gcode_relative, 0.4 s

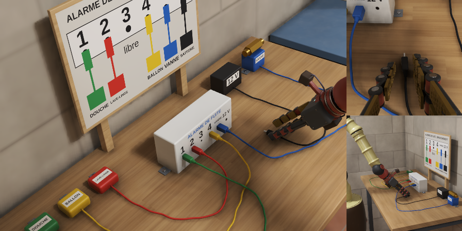R 469 -175 30, 68 5 -73, 8 -100 0, 30. Camera 24 617 803, 57 -54 -62, -74 -67 -9

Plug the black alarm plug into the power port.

G91 G1 X0.7 Y-0.6 Z-0.4 A-0.3 B-0.4 C0.1 S0.3
